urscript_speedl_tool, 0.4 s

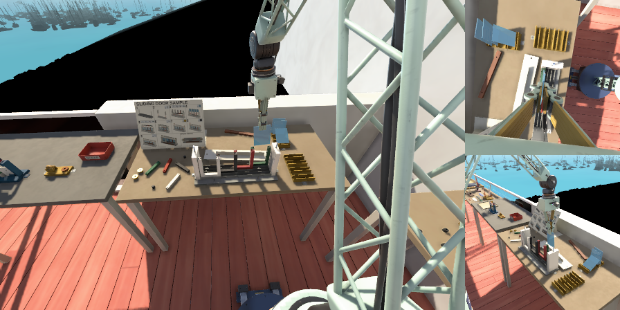R 142 482 709, 10 100 1, 7 0 -100, 3. Base. Camera 783, 0 69 72, 100 0 0

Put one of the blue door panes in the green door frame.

speedl(in_tool([-0.006, 0.000, 0.021, 0.00, 0.00, -0.01]), a=5)
rq_move(255)
set_base([0.000, 0.000, 0.000])
